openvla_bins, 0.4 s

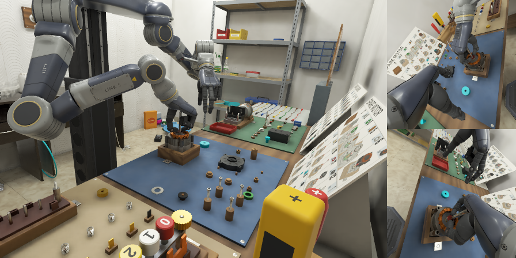R -44 13 736, -9 93 36, 84 -12 53, 6, tips 18 32 107, 18 60 109, 6 45 65, -10 42 58, -22 41 52. L 38 -87 838, -7 95 31, -21 -32 92, 96, tips 15 12 123, 23 -106 124, 6 -106 125, -10 -41 66, -21 -39 60. Base. Camera 332, 6 -95 -32

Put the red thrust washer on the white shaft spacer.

128 128 128 128 128 128 28 128 122 131 127 135 130 128 128 128 128 128 128 128 128 128 141 137 107 129 146 133 230 128 119 129 128 133 129 128 134 128 128 128 128 128 128 127 128 128 128
